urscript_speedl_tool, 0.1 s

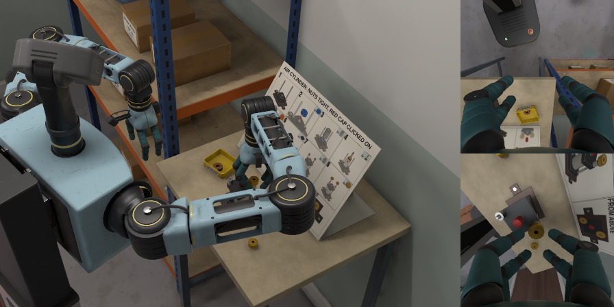R 73 1118 1059, 0 100 -8, 100 0 6, 35, tips 18 -27 131, 19 25 131, -19 17 129, -19 -17 129. L -221 1096 1177, 0 100 0, -49 0 87, 72, tips 19 44 131, 19 -44 131, -19 -44 131, -19 44 131. Base. Camera 1255, 0 69 72, 100 -1 0

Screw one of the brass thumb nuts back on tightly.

speedl(in_tool([0.004, 0.040, -0.001, -0.18, 0.00, -2.20]), a=5) # right
rq_move(175) # right
set_thumb([0.000, 0.000, 0.000]) # right
set_index([0.000, 0.000, 0.000]) # right
set_middle([0.000, 0.010, 0.001]) # right
set_ring([0.000, -0.010, 0.001]) # right
speedl(in_tool([0.000, 0.000, 0.000, 0.00, 0.00, 0.00]), a=5) # left
rq_move(91) # left
set_thumb([0.000, 0.000, 0.000]) # left
set_index([0.000, 0.000, 0.000]) # left
set_middle([0.000, 0.000, 0.000]) # left
set_ring([0.000, 0.000, 0.000]) # left
set_base([0.000, 0.000, 0.00])
